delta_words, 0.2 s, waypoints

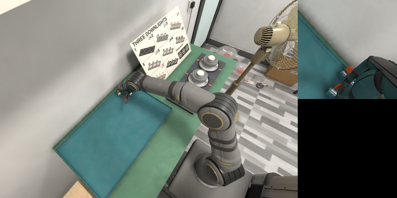R -162 630 400, 0 100 0, -80 0 60, 0, tips 13 33 104, 14 46 105, 5 37 59. Base. Camera 688, -4 86 51, 100 5 0

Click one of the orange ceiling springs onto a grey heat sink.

R left 1 up 1t502511496i501490496m500500497 B500500500
